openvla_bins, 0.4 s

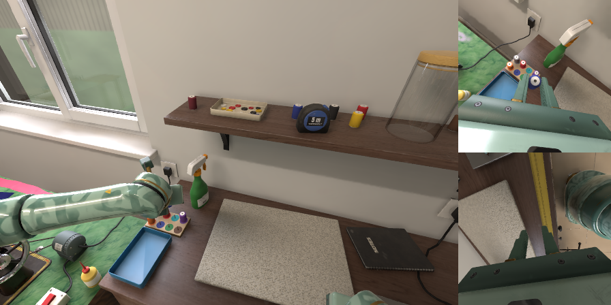R 199 372 416, 6 67 74, -29 72 -63, 29. L -183 134 608, -11 24 97, 98 -10 14, 23. Base. Head 18 34. Camera 1476, 0 -83 -56

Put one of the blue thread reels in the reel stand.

128 128 128 128 128 128 67 105 153 156 127 114 118 39 128 128 128 128 128
